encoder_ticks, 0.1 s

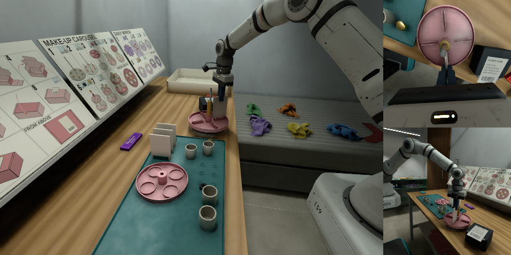R joints 61 49 71 0 60 -86, 379 -582 154, 0 0 -100, 43 -90 0, 3. Torso joints 502. Camera 468 288 483, 5 -87 -50, -100 -7 2
2745,2600,2859,2046,2735,1064,3,502

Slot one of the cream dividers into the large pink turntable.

2744,2603,2861,2046,2729,1064,0,502
